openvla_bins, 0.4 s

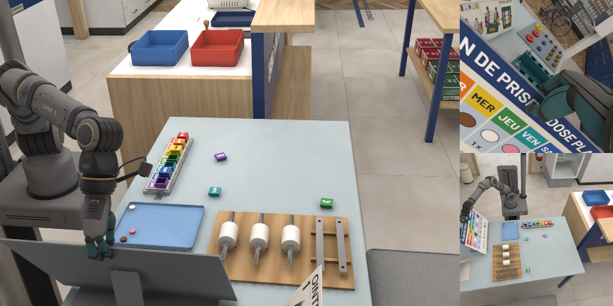R -222 182 873, 8 78 62, -19 63 -76, 0, tips 13 33 104, 18 43 105, 3 44 105. Base. Camera 1682, -5 -86 -51

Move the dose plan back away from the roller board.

132 102 145 128 128 128 2 128 128 128 128 128 128 128 128 128 128 128 128
